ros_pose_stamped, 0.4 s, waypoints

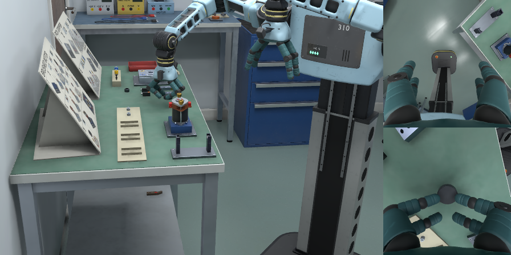R 275 -546 28, 0 0 -100, -25 97 0, 21, tips 18 -18 110, 19 19 110, -19 16 108, -19 -16 108. L 408 -52 273, 0 0 -100, 0 -100 0, 112, tips 19 66 131, 19 -66 131, -19 -66 131, -19 66 131. Base. Camera 1591 556 657, -74 -55 -40, -60 80 2
right_pose: {position: {x: 0.2751, y: -0.5455, z: 0.0284}, orientation: {x: -0.128, y: 0.992, z: 0.001, w: 0.000}}
right_gripper: {position: 0.0213}
right_thumb: {thumb_x: 0.0184, thumb_y: -0.0181, thumb_z: 0.1096}
right_index: {index_x: 0.0186, index_y: 0.0194, index_z: 0.1098}
right_middle: {middle_x: -0.0186, middle_y: 0.0163, middle_z: 0.1081}
right_ring: {ring_x: -0.0186, ring_y: -0.0164, ring_z: 0.1082}
left_pose: {position: {x: 0.4079, y: -0.0516, z: 0.2727}, orientation: {x: -1.000, y: 0.000, z: 0.001, w: 0.001}}
left_gripper: {position: 0.1117}
left_thumb: {thumb_x: 0.0186, thumb_y: 0.0661, thumb_z: 0.1310}
left_index: {index_x: 0.0186, index_y: -0.0661, index_z: 0.1310}
left_middle: {middle_x: -0.0186, middle_y: -0.0661, middle_z: 0.1310}
left_ring: {ring_x: -0.0186, ring_y: 0.0661, ring_z: 0.1310}
base: {forward: 0.0000, left: 0.0000, turn_left: 0.000}

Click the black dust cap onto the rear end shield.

right_pose: {position: {x: 0.2906, y: -0.5285, z: 0.0760}, orientation: {x: -0.105, y: 0.994, z: 0.001, w: 0.000}}
right_gripper: {position: 0.0178}
right_thumb: {thumb_x: 0.0184, thumb_y: -0.0161, thumb_z: 0.1087}
right_index: {index_x: 0.0186, index_y: 0.0174, index_z: 0.1088}
right_middle: {middle_x: -0.0186, middle_y: 0.0172, middle_z: 0.1091}
right_ring: {ring_x: -0.0186, ring_y: -0.0173, ring_z: 0.1092}
left_pose: {position: {x: 0.4080, y: -0.0516, z: 0.2727}, orientation: {x: -1.000, y: 0.000, z: 0.001, w: 0.001}}
